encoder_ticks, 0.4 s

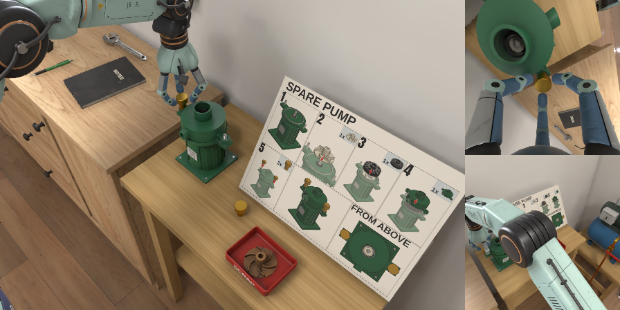R joints -20 43 61 -3 68 -110, 580 218 957, -1 0 -100, -67 75 0, 37, tips 0 -26 146, 23 13 146, -23 13 146. Torso joints 257. Camera 274 -511 1625, 34 56 -75, 84 -54 -2
1816,2537,2743,2012,2821,791,37,0,-26,146,23,13,146,-23,13,146,257

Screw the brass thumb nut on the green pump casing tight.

1816,2541,2737,2009,2828,229,35,0,-25,146,21,12,146,-21,12,146,257
